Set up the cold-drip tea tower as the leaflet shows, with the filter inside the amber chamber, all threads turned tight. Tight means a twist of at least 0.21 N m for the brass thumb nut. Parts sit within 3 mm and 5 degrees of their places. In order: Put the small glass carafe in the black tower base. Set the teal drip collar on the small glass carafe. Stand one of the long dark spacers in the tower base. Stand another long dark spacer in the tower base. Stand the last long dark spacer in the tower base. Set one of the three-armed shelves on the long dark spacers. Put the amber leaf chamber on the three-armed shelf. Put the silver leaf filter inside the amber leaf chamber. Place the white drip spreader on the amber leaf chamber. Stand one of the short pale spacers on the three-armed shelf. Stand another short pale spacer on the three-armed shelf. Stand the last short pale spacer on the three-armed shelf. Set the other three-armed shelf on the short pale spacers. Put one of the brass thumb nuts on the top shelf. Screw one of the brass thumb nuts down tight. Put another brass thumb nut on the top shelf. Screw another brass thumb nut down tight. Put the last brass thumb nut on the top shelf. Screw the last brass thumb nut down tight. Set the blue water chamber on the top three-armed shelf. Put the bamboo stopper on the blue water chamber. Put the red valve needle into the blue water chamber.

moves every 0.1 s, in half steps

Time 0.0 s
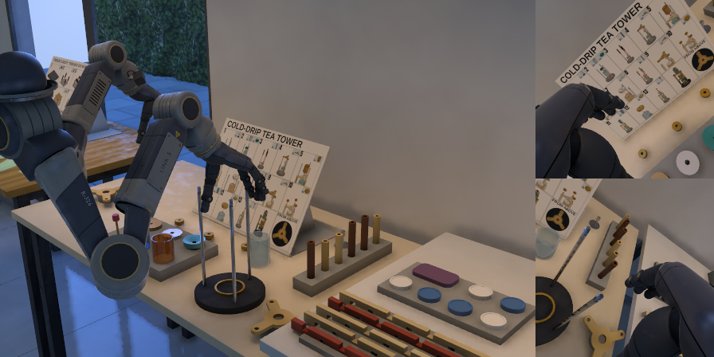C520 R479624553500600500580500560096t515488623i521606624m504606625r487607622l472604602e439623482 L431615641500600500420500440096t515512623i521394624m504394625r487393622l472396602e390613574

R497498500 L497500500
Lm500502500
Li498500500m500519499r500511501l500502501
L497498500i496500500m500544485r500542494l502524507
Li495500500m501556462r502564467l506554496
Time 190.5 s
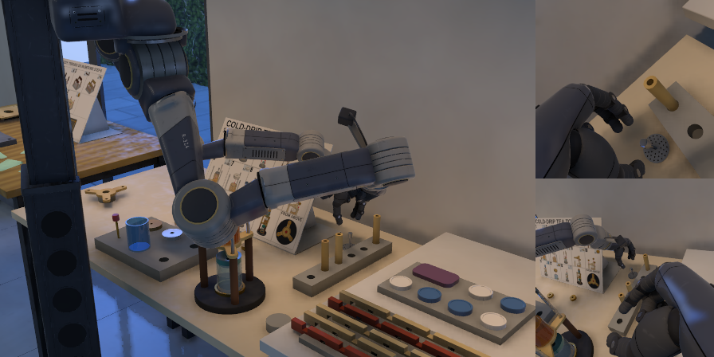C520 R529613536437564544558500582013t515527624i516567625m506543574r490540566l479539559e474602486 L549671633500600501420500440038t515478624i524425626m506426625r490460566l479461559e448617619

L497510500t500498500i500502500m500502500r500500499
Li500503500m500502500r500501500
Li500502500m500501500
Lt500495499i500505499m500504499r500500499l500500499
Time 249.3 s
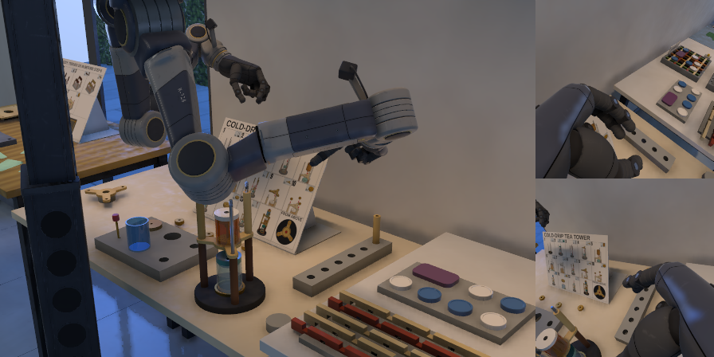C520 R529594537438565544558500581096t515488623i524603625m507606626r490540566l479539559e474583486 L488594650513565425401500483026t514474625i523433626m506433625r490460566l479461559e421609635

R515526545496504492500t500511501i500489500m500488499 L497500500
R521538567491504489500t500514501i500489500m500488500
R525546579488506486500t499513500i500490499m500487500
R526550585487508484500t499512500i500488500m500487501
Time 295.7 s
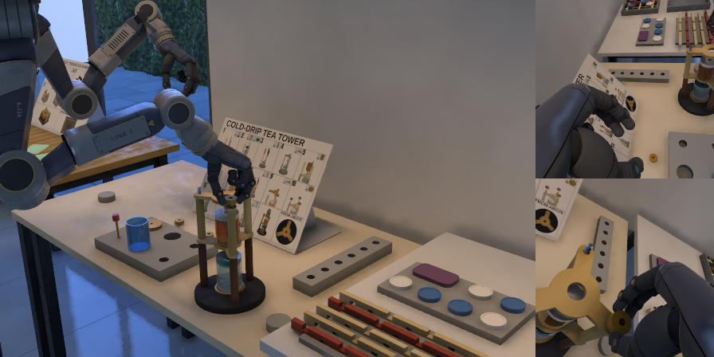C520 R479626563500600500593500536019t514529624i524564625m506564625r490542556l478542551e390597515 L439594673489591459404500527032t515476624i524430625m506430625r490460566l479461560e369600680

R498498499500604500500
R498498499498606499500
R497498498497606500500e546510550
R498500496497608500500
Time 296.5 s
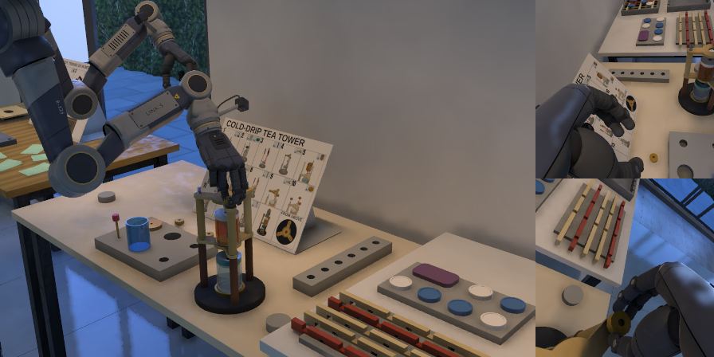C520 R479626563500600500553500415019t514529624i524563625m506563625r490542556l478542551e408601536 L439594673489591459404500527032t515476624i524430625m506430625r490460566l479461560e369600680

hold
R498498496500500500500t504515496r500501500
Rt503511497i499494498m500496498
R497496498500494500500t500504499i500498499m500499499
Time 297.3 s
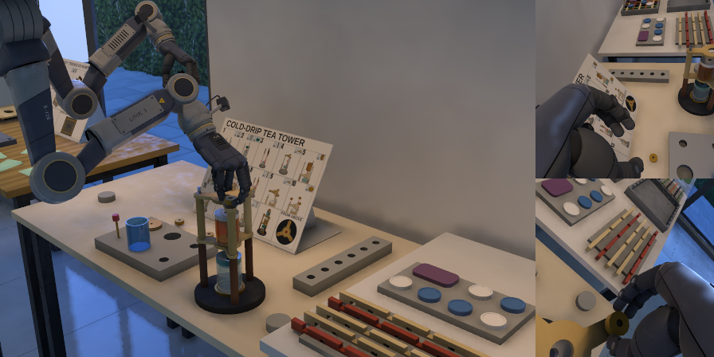C520 R479626562499600500586501448026t514525624i524566625m506566625r490542556l478542551e400603532 L439594673489590459404500527032t515476624i524430625m506430625r490460566l479461560e369600680

R497498500501396498500
R499498502501396498500t500499500i500502500m500503500r500499502l500499502e450494460
R499500504501394498500t501500500i500501500r500499504l500499503
R499500502501394498500l501498506
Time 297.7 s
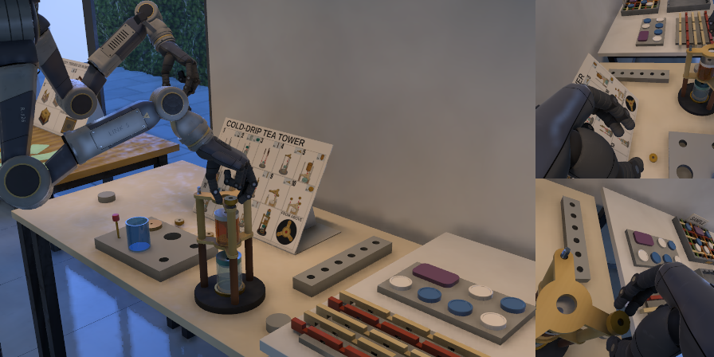C520 R479626563500600499597501524030t514523624i524569625m506569625r490541559l478541553e389602523 L439594673489590459404500527032t515476624i524430625m506430625r490460566l479461560e369600680

R497500500503396500500r500499506l500499504
R496498499502396501500l500500503
R497496500502396501500r500500504l500500502
R497498500503396500500r500500502
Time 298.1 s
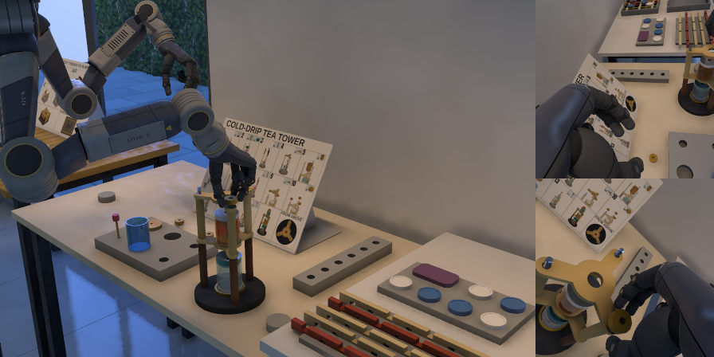C520 R478626562499600499552502585030t515524624i524569625m506569625r490540564l478540557e397590507 L439594673489591459404500527032t515476624i524430625m506430625r490460566l479461560e369600680

R499498502503396500500r500500502
R499496502503396500500l500500501e594442496
R498496503502396501500
R497496500500396500500
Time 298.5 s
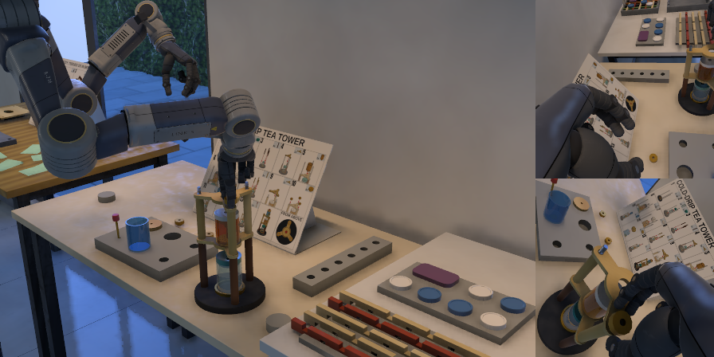C520 R478626562500600499476500597030t515524624i524569625m506569625r490540566l478540558e416578506 L439594673489591459404500527032t515476624i524430625m506430625r490460566l479461560e369600680

R497498500500396500500l501499501
R499498502500396500500e589448551
R498498503500396500500
R497498500500396500500
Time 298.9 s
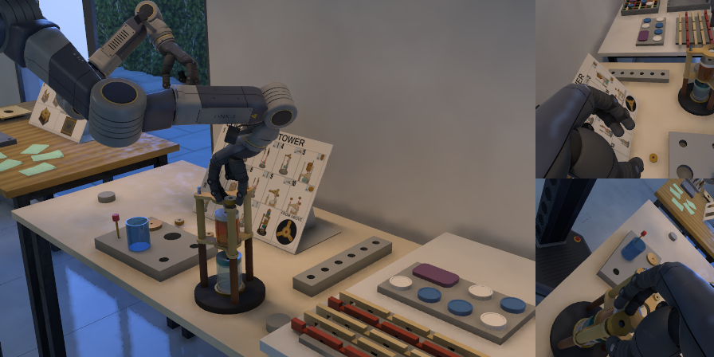C520 R478626562500600500414500551030t515524624i524569625m506569625r490540566l479539559e435568516 L439594673489591459404500527032t515476624i524430625m506430625r490460566l479461560e369600680

R496498499500404500500e553462557
R497498500500440500500
R498498499500478500500
hold
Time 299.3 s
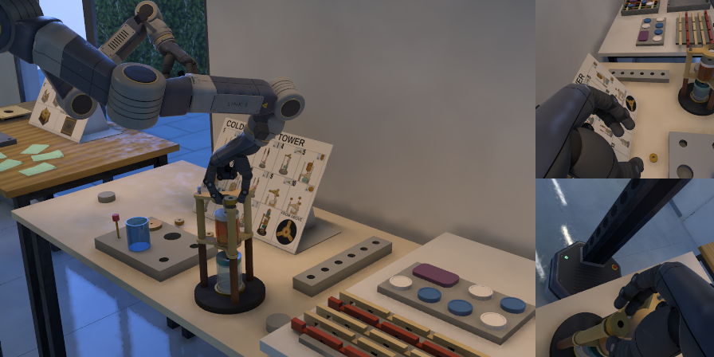C520 R478626562500600500401499517030t515524624i524569625m506569625r490540566l479539559e442563524 L439594673489591459404500527032t515476624i524430625m506430625r490460566l479461560e368600680

hold
hold
hold
R496500502
hold
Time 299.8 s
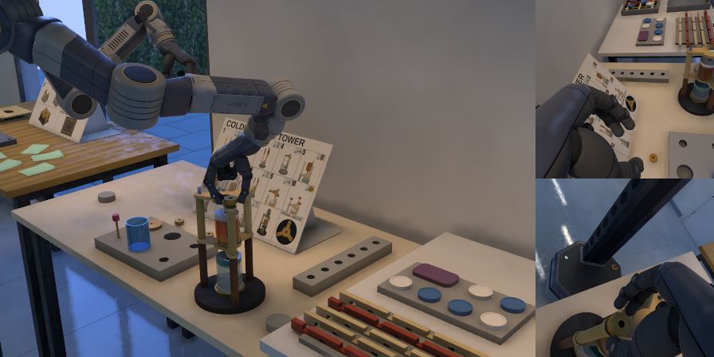C520 R478626562500600500401500517030t515524624i524569625m506569625r490540566l479539559e442563524 L439594673489591459404500527032t515476624i524430625m506430625r490460566l479461560e368600680

hold
hold
Rt500505500i499495500m500496500
hold
Rt500505500m500496500
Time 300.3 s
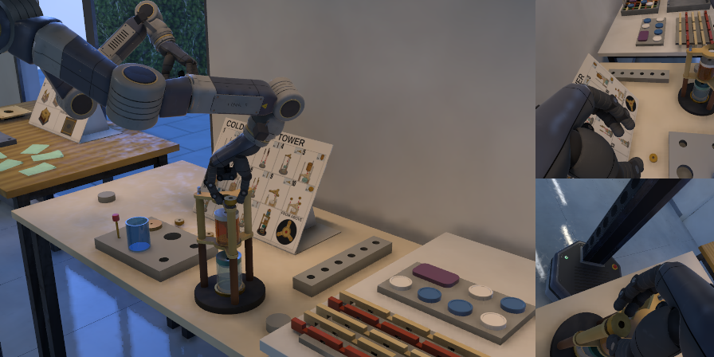C520 R478626562500600500401500517025t515525625i524565625m506567625r490540566l479539559e442563524 L439594673489591459404500527032t515476624i524430625m506430625r490460566l479461560e368600680

Rt500499500i500495500m500496500
Rm500496500
Ri501500500m500496500
Rt500503500i500499500m499500500
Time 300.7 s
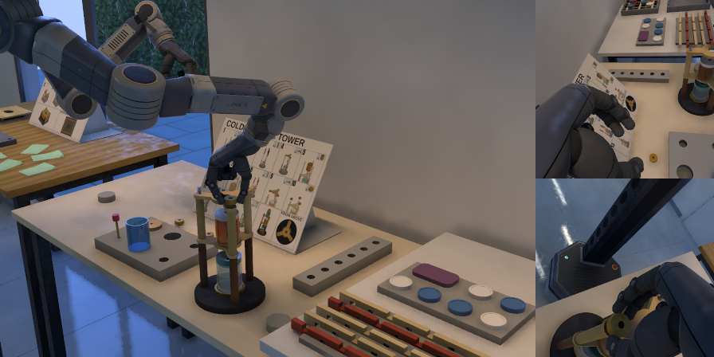C520 R478626562500600500401500517024t515524625i524563626m506563625r490540566l479539559e442563524 L439594673489591459404500527032t515476624i524430625m506430625r490460566l479461560e368600680

Rt501509498i499497499m500499499r500500499
Rt501513497i499494498m500497498r500500497l500500497
Rt501508498i499496499m500498499l501500497
R497498500500508500500t501508498m500497499r500500497
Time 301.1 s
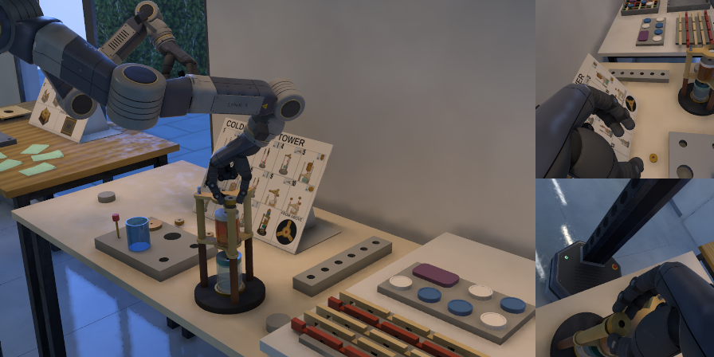C520 R478626562500600500402500518021t515527624i524562625m506563625r490540563l479539557e442563524 L439594673489591459404500527032t515476624i524430625m506430625r490460566l479461560e368600680

R500498500500524500500t501509498i499495499m500496499r500500497l501501498
R501500498500548500500t501510498i499494498l500500498
R498500499500578497500r500500497l500500498
R498500499500596497500t502511498i499492498m500494498r500500497l500500498e445534443
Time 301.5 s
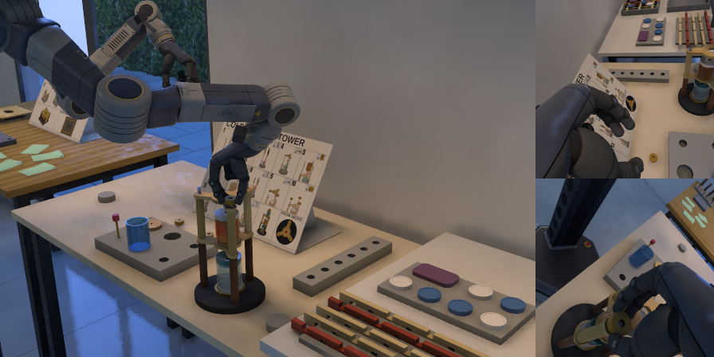C520 R478626562500600500419501559020t514528624i524563625m506563625r491540560l479539554e437567519 L439594673489590459404500527032t515476624i524430625m506430625r490460566l479461560e368600680

R501498498500600500500t502512497i499492498l500501498
R501498498502602501500t503513496m499493497r500501498l500501498
R500500500501602498500t503512497i498491497l500501498e413548453
R498500499500602497500r499501498
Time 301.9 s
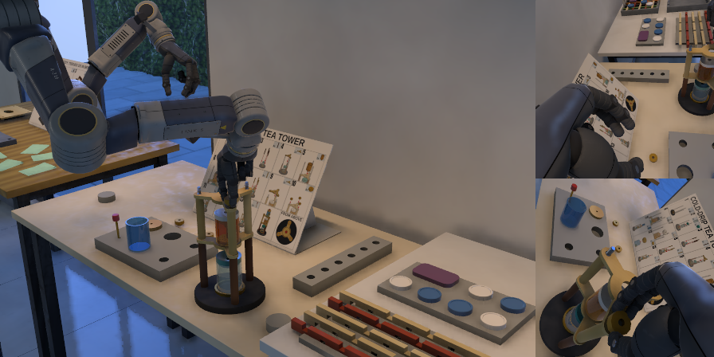C520 R479626563500600500482500598019t515528624i524563626m506563625r491541558l479541552e420576508 L439594673489591459404500527032t515476624i524430625m506430625r490460566l479461560e369600680

R500498497500602500500t502512497r499501499l500501499
R500500497500602500500e413546492
R500500497498602499500
R500498497500602497500r500502499
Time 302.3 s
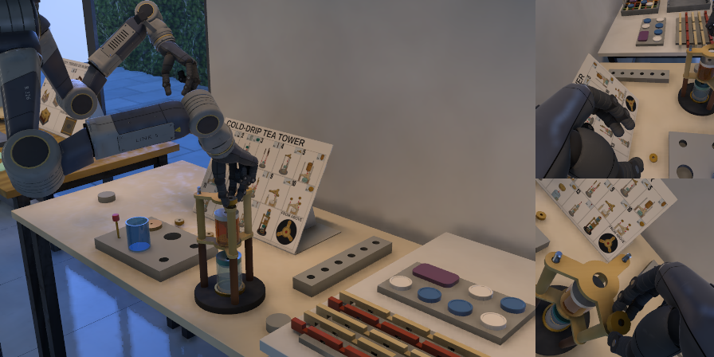C520 R479626563499600500555501583019t515528624i524563626m505563625r490541557l478541551e401587505 L439594673489591459404500527032t515476624i524430625m506430625r490460566l479461560e369600680

R500500497500602497500
R500500497500602500500
R500498497500602500500
R501498498498602499500
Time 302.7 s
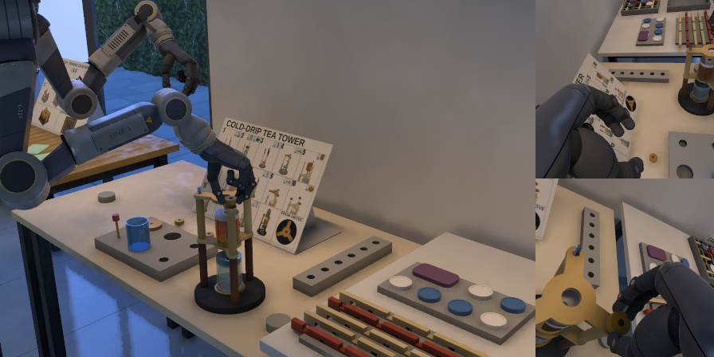C520 R479626563500600501598500522019t515528624i524563626m505562624r490543556l478541551e390599517 L439594673489591459404500527032t515476624i524430625m506430625r490460566l479461560e369600680

R501498498498602499500e513532571
R500498497498602499500t501513496m501496498
R501498496497602500500e563502540
R501498496499602502500
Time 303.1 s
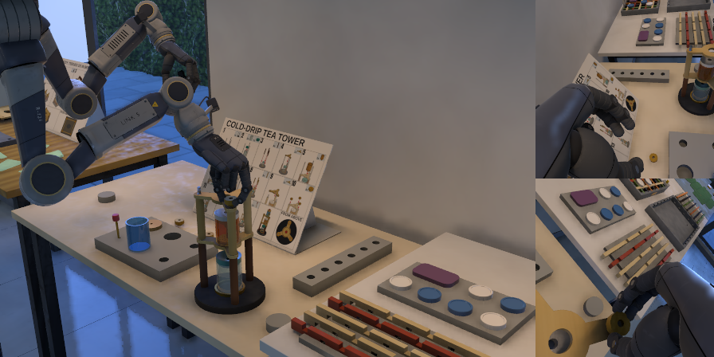C520 R479626562499600500585501448020t515527624i524562625m506562624r490543556l478541551e396603530 L439594673489591459404500527032t515476624i524430625m506430625r490460566l479461560e369600680

R500498497498602499500e591480531
R500498497498580499500
R500496497498538499500
R498496499500510500500
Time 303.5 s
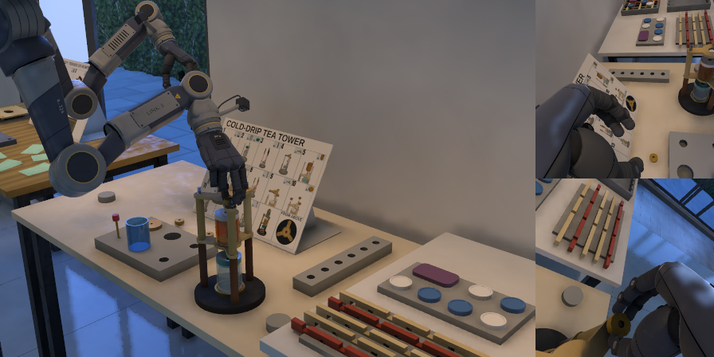C520 R479626562501600500553500415020t513527624i524561625m507562624r490543556l478541551e409601535 L439594673489591459404500527032t515476624i524430625m506430625r490460566l479461560e369600680

hold
hold
hold
R500498497500494500500t503511497i499495498m500497499
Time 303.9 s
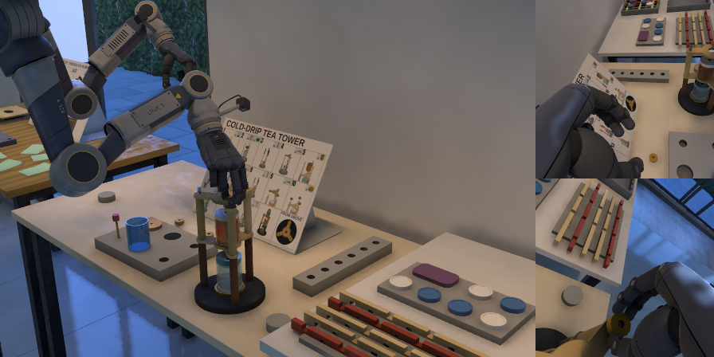C520 R479626562500600500553500415020t513527624i524561625m507562624r490543556l478541551e409600535 L439594673489591459404500527032t515476624i524430625m506430625r490460566l479461560e368600680

R500498497500482500500t501504500i500498500m500499500
R498498499500448500500t500499500i500501500m500501500
R498500499500414500500t499498500i500502500m500502500e432514468
R498500499500398500500t499497500i500504500m500504500
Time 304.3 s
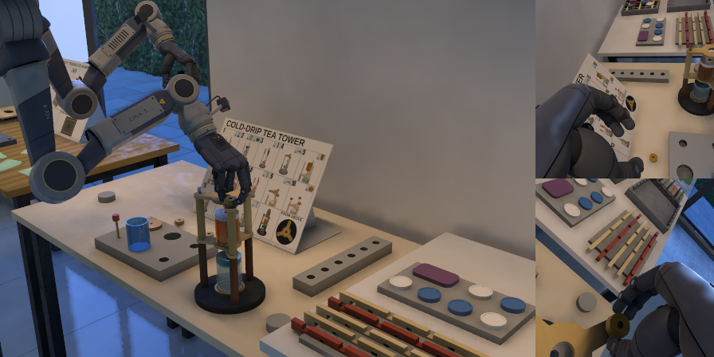C520 R479626562499600500586500449024t514524624i524563625m507563624r490543556l478541551e400603531 L439594673489590459404500527032t515476624i524430625m506430625r490460566l479461560e369600680

R497498500500396500500m500504500e431506466
R496498502500396500500
R496500502500396500500t500501500i500504500m500503500r500499502l500499502e478474435
R499500502501396498500t501502500m500502501r500497504l501497503
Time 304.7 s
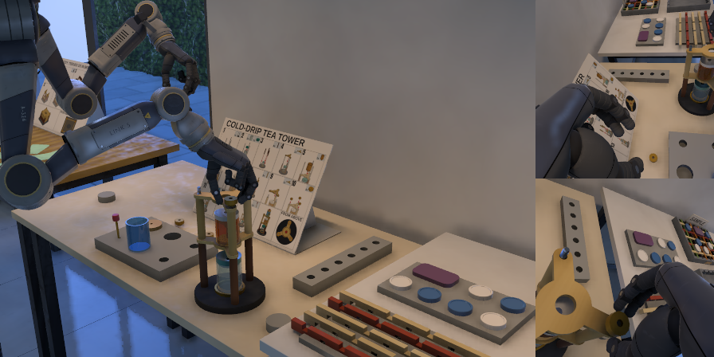C520 R479626563500600499597501524030t513523624i524567625m507567624r490542557l478541552e390601521 L439594673489590459404500527032t515476624i524430625m506430625r490460566l479461560e369600680

R498500499503396500500m500502501r500498506l500498505
R496500499503396502500t501501500r500499503l500499503
R496498499502396501500t501500500m500501500r500500502l500500502
R497496500502396501500r500500502l501500502
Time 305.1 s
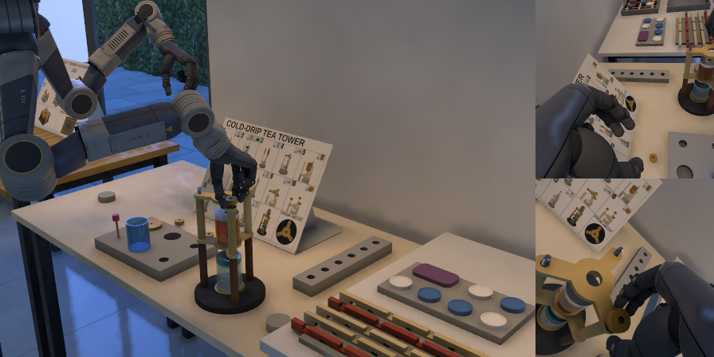C520 R479626562500600499552501585030t515524624i524569625m507569625r490540562l478539556e398588506 L439594673489591459404500527032t515476624i524430625m506430625r490460566l479461560e369600680

R499496502502396501500
R499496504502396501500r500500502
R498498503502396501500r500500502l500500502
R496498502502394501500r500500502
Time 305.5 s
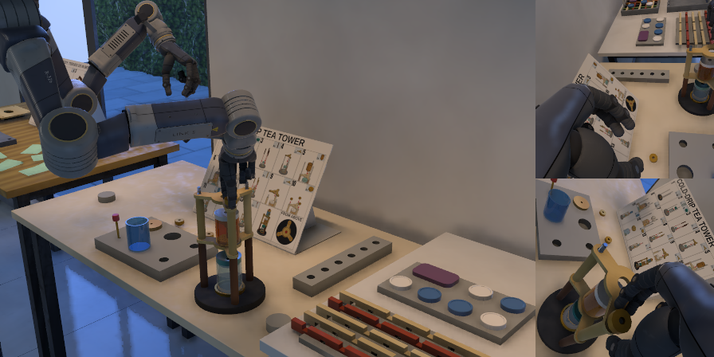C520 R479626562500600499476500597030t515524624i524569625m507569625r490540564l479539558e417578506 L439594673489591459404500527032t515476624i524430625m506430625r490460566l479461560e369600680

R497496500501396498500r500500502e596446541
R497496500501396498500
R497498500500396500500
R497500500500396500500e570456567
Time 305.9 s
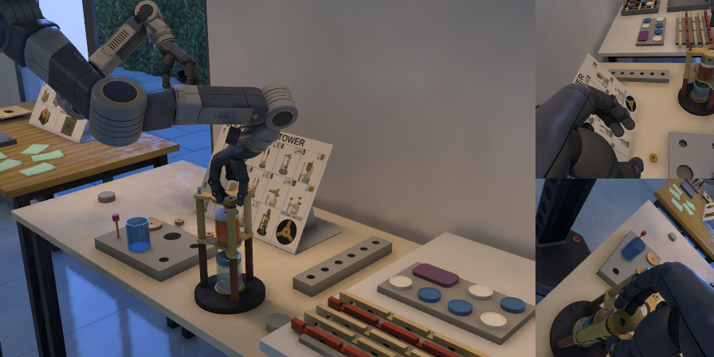C520 R479626562500600501414500551030t515524624i524569625m507569625r490540566l478539559e435568517 L439594673489591459404500527032t515476624i524430625m506430625r490460566l479461560e369600680

R497498500498404499500
R497498500498440499500
hold
hold
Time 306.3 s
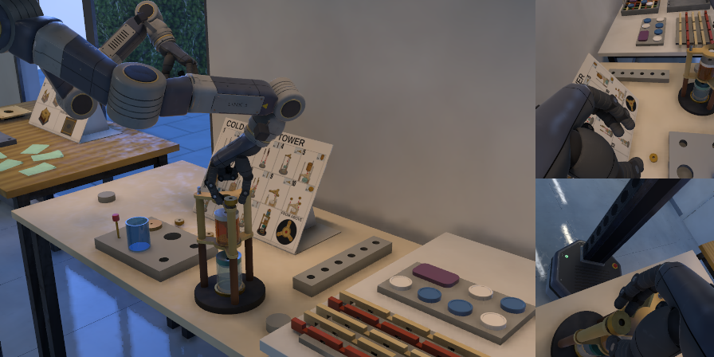C520 R479626562500600500402500517030t515524624i524569625m507569625r490540566l478539559e442563524 L439594673489591459404500527032t515476624i524430625m506430625r490460566l479461560e368600680

R497498498500500500500
hold
Rt500504500i500496500m500496500
Rt500505500i500495500m500495500
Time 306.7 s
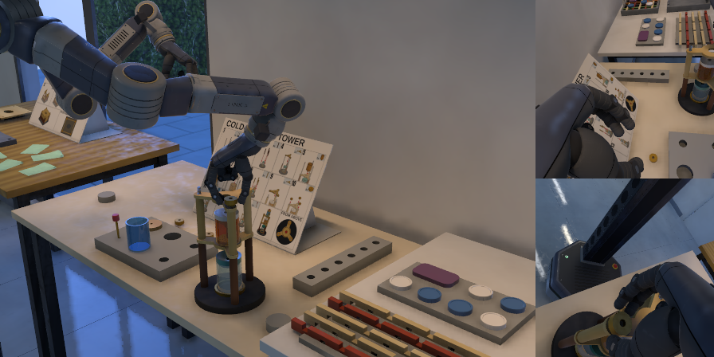C520 R479626562500600500401500517027t515526624i524567625m507568625r490540566l478539559e442563524 L439594673489591459404500527032t515476624i524430625m506430625r490460566l479461560e368600680

Rt500505500i500495500
Rt500502500i500495500m500495500
Rt500499500i500494500m499500500
Rt500503499i500498499m500499499
Rt501510497i499497498m500497498r500500499l500500499
Rt501515496i499496498m500494498r500500497l501500497
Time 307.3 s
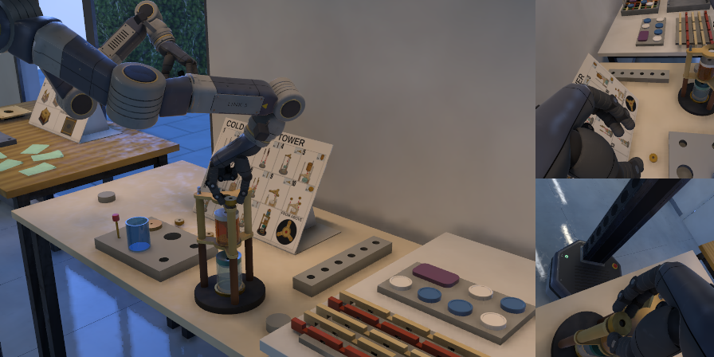C520 R479626562500600500402500517021t515528624i524563625m507565625r490540565l478539559e442563524 L439594673489591459404500527032t515476624i524430625m506430625r490460566l479461560e368600680

R497500500500502500500t501511498i499496499m500495499
R497498500500516500500r500500497
R497498500500534500500i499495499r500500497l501501498
R497500500500562500500m499495498l501501498e474516467
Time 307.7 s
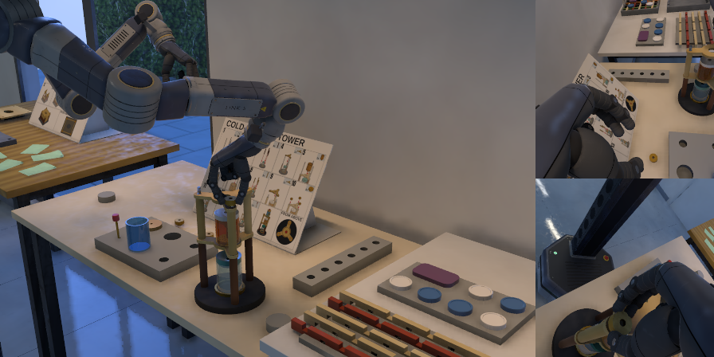C520 R479626562500600500406500535020t515529624i524563625m507565625r490540561l479539555e440564522 L439594673489591459404500527032t515476624i524430625m506430625r490460566l479461560e368600680

R497500500500588500500r500500497l500500498
R499500502500600500500r500500497l500500498
R499500502501602498500t501510497m500494498l500500498e426544445
R499500502501602498500r500501497l500501498
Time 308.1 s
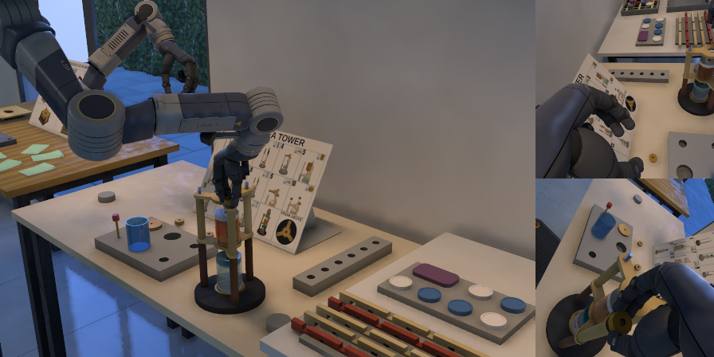C520 R478626562500600500455500589019t515530624i524563625m506565625r490540558l479540553e427572510 L439594673489591459404500527032t515476624i524430625m506430625r490460566l479461560e369600680

R500500500500602500500t500511497i499494498
R502498501500602500500t500512497m500493498l500501499e412546472
R502498501500602500500t500510497r499501499l500501499
R503500500501600498500t500512496
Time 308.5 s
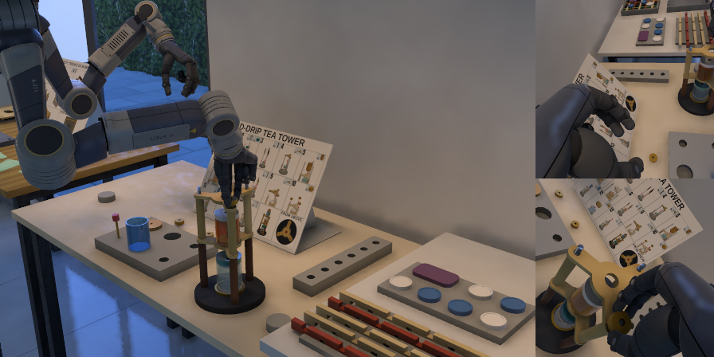C520 R479626563499600500530500595019t516529624i524563625m507565625r490541557l478541551e408582504 L439594673489591459404500527032t515476624i524430625m506430625r490460566l479461560e369600680

R501500498500600500500t500513496m499493497r500502499l500501499
R501500498498602499500
R501500498498602499500
R502498497498602499500
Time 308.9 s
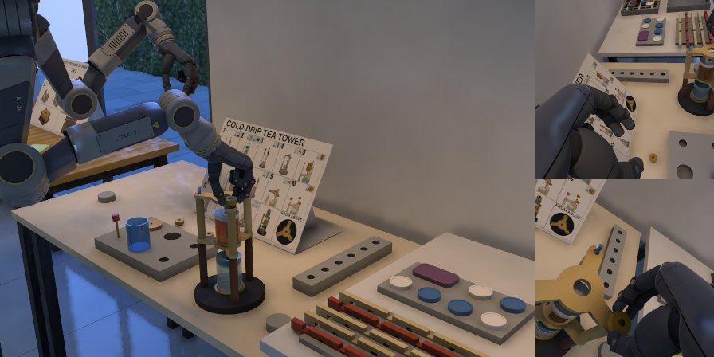C520 R479626563500600501588500548019t516529624i524563625m506564625r490543556l478542551e393593510 L439594673489591459404500527032t515476624i524430625m506430625r490460566l479461560e369600680

R502498497498602499500
R502500497497602500500e501540574
R501500496497602500500m500495498r499500500
R499500494497602500500e550512550
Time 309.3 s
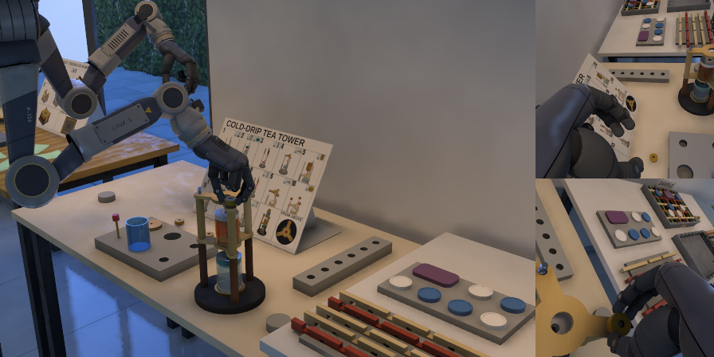C520 R479626563500600501597500474019t515528624i524562625m506563625r490543556l478542551e391603526 L439594673489591459404500527032t515476624i524430625m506430625r490460566l479461560e369600680

R499500494497602500500
R499500494497604500500e589486534
R499498494497596500500
R499498494496560502500
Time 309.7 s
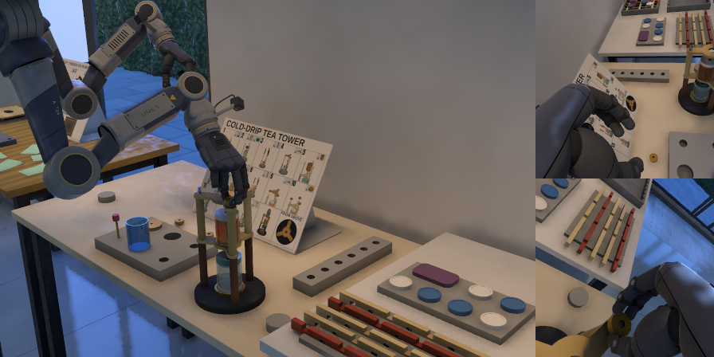C520 R479626563501600501557500418019t514528624i524561625m506563625r490543556l478542551e407601534 L439594673489591459404500527032t515476624i524430625m506430625r490460566l479461560e369600680

R498498496
R498498496499504502500
Rt503515496
Rt502512497i499497499m500496499
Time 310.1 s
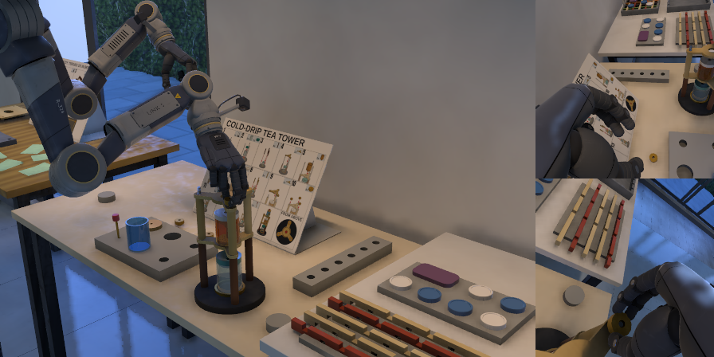C520 R479626563501600501553500415019t514528624i524561625m506563625r490543556l478542551e409601535 L439594673489591459404500527032t515476624i524430625m506430625r490460566l479461560e369600680

R498498496497494500500t501504499i500499500m500499500
R498498496497482500500t500499500i500501500m500501500
R499500494499448502500t500498500i500502500m500502500e463506476
R498500496498414503500t499498500i500504500m500504500
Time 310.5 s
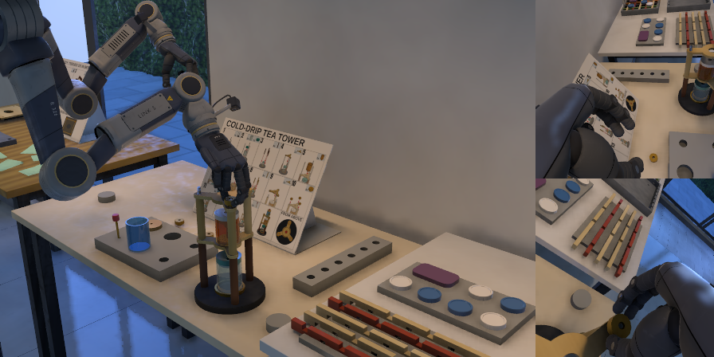C520 R480626562500600501574500432025t515524625i524563625m506565625r490543556l478542551e405601533 L439594673489590459404500527032t515476624i524430625m506430625r490460566l479461560e369600680

R495500497499398502500t499498500i500504500m500504500e422512464
R496500499499394502500
R496502502497394500500t499499499e452490451
R496502502498392499500t500500499i500502500r500500501l500500501
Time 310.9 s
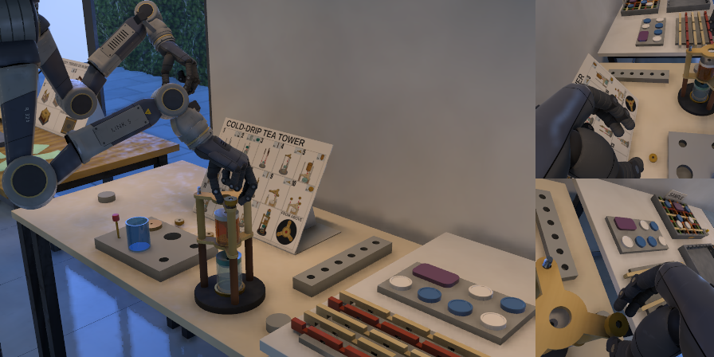C520 R479626562500600500600500504029t514523624i524566625m506568625r490543556l478542551e391602524 L439594673489591459404500527032t515476624i524430625m506430625r490460566l479461560e369600680

R496502499500392500500t500501500m500501500r500499502l500499501
R496502499500394500500t501501500i500502500r500498506l501498505
R496502499499394502500i500502501r500499504l501499503
R496502499500394503500l501499506
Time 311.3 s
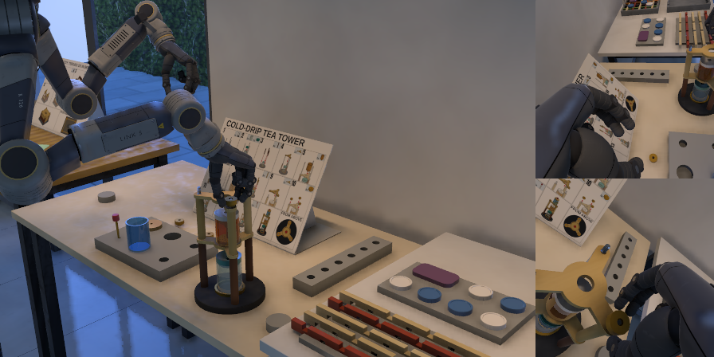C520 R479626562500600499568501573030t514524624i524569625m506569625r490541561l478540555e395591508 L439594673489591459404500527032t515476624i524430625m506430625r490460566l479461560e369600680

R497498498502394501500r500498503
R497498500502394501500r500498504l500499504
R496498502500394500500
R496498502501394498500
